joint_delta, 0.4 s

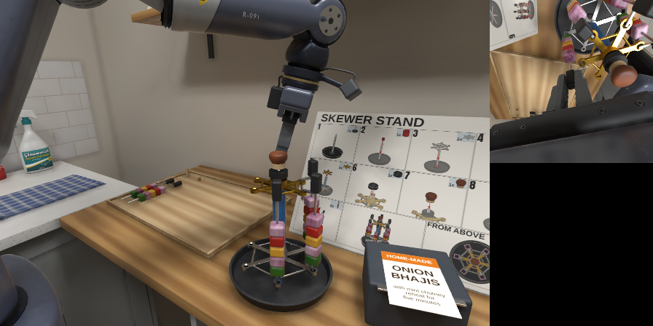R joints 30 44 52 8 97 -151, 521 -231 1133, -12 23 -97, -86 -51 -1, 13. Torso joints 579. Base. Camera 103 -505 1272, 72 63 -30, 64 -76 -5

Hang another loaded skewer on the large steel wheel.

R499504508499489495494 B500500500
